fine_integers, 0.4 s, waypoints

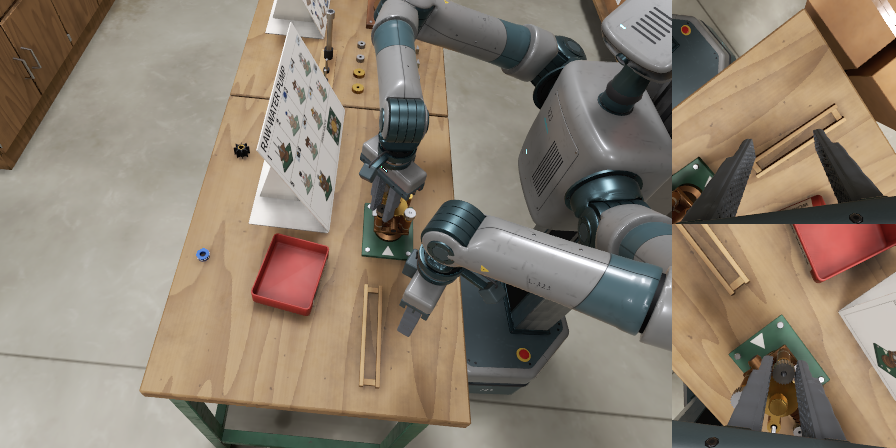R 497 146 131, 0 0 -100, 66 -75 0, 27. L 451 393 170, 0 0 -100, 51 86 0, 69. Base. Camera 630 733 944, -4 -56 -83, -100 -2 6
49689,14621,13118,29332,11161,15,2680,45105,39307,17017,8239,30274,-20,6867,0,0,0

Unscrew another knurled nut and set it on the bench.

49602,14573,13323,29331,11163,2,0,45089,39282,17035,8238,30269,-17,6867,8,11,3
